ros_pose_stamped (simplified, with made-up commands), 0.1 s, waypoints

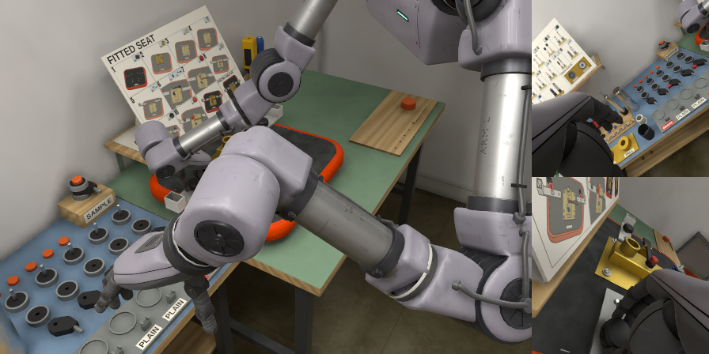R 418 -322 77, 1 -1 -100, -83 -55 0, 31, tips 15 23 124, 22 70 126, 5 68 125, -12 43 55, -28 40 51. L 475 324 405, 6 7 -100, -74 67 0, 96, tips 15 12 123, 26 -105 124, 5 -106 125, -16 -106 122, -40 -102 103. Base. Camera 427 719 893, -15 -77 -62, -98 21 -3
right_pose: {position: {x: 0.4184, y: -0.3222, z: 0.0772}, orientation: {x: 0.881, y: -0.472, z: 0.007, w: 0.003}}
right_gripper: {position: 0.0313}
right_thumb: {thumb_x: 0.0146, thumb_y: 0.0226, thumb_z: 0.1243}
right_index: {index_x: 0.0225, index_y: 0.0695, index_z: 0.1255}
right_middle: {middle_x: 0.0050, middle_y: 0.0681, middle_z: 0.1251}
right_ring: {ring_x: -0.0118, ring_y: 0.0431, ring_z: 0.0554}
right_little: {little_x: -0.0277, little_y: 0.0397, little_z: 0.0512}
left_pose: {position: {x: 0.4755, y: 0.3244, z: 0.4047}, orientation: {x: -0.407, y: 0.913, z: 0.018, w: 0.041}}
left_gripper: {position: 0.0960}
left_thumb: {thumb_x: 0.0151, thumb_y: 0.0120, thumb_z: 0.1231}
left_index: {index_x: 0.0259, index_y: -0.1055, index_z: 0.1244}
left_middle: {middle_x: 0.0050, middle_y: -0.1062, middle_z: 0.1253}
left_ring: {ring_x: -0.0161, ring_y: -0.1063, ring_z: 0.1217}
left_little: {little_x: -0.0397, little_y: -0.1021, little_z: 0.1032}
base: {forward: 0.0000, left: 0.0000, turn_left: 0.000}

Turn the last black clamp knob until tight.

right_pose: {position: {x: 0.4170, y: -0.3225, z: 0.0771}, orientation: {x: 0.825, y: -0.566, z: -0.001, w: 0.001}}
right_gripper: {position: 0.0172}
right_thumb: {thumb_x: 0.0186, thumb_y: 0.0537, thumb_z: 0.1141}
right_index: {index_x: 0.0215, index_y: 0.0534, index_z: 0.1213}
right_middle: {middle_x: 0.0050, middle_y: 0.0533, middle_z: 0.1193}
right_ring: {ring_x: -0.0116, ring_y: 0.0423, ring_z: 0.0560}
right_little: {little_x: -0.0274, little_y: 0.0398, little_z: 0.0511}
left_pose: {position: {x: 0.4748, y: 0.3246, z: 0.4046}, orientation: {x: -0.405, y: 0.913, z: 0.016, w: 0.037}}
left_thumb: {thumb_x: 0.0150, thumb_y: 0.0119, thumb_z: 0.1231}
left_index: {index_x: 0.0259, index_y: -0.1054, index_z: 0.1244}
left_little: {little_x: -0.0397, little_y: -0.1020, little_z: 0.1032}
base: {forward: -0.0001, left: -0.0003, turn_left: 0.000}
